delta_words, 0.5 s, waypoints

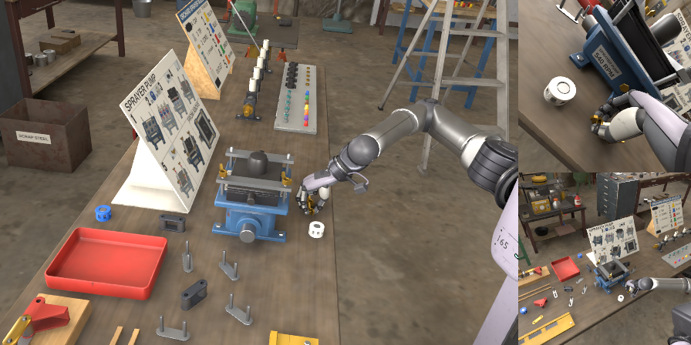R 184 662 923, 0 100 0, -100 0 10, 9, tips 12 27 104, 20 48 105, 5 51 105, -8 36 47. Base. Camera 677, 4 52 85, 100 -8 0

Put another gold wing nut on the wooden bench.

R down 3 tipaway 0 open 18t500492500i500512500m500509500r500498504 B500500500
